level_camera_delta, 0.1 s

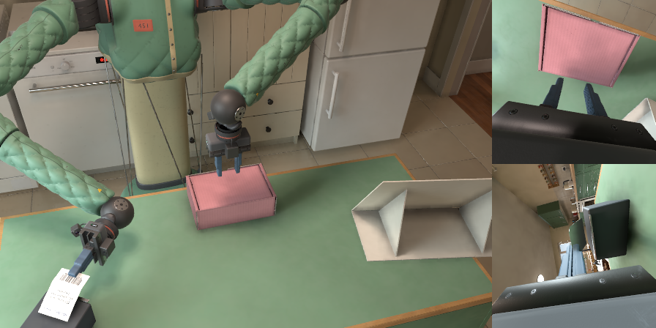R -382 977 716, -30 0 -95, 0 100 0, 0. L -25 903 1014, 0 100 0, 96 0 29, 40. Base. Camera 1092, 2 66 75, 100 -3 0

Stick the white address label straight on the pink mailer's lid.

R516463527500497500499 L500499501500500500500 B500500500
